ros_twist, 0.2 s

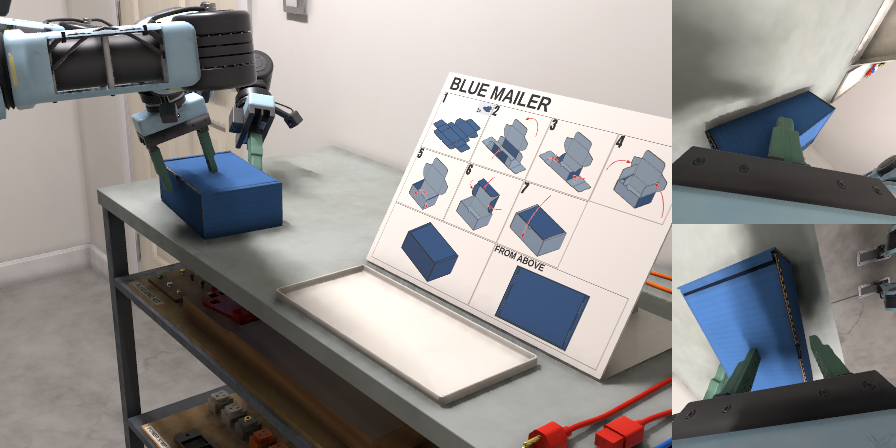R 450 13 78, 25 -2 -97, -97 5 -25, 69. L 586 48 61, -34 -69 -64, -3 -67 74, 0. Base. Camera -31 -1264 486, 48 81 -35, 86 -51 0

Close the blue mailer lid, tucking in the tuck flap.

right_twist: {linear: {x: -0.001, y: 0.002, z: -0.014}, angular: {x: 0.00, y: 0.04, z: 0.00}}
right_gripper: {position: 0.069}
left_twist: {linear: {x: 0.000, y: 0.000, z: 0.000}, angular: {x: 0.00, y: 0.00, z: 0.00}}
left_gripper: {position: 0.000}
cmd_vel: {linear: {x: 0.000, y: 0.000}, angular: {z: 0.00}}
